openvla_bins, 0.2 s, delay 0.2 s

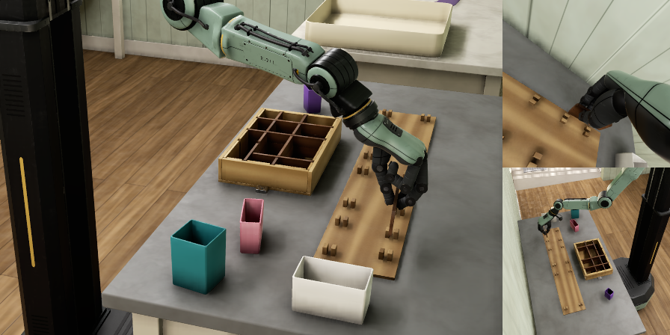R 266 53 1437, 1 91 41, 96 11 -27, 1, tips 19 46 149, 32 65 151, 8 66 150, -14 51 67. Base. Camera 748, 2 -91 -42

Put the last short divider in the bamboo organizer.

128 128 128 128 128 128 0 128 128 128 128 128 128 128 128 128 128 128 128 117 128 128
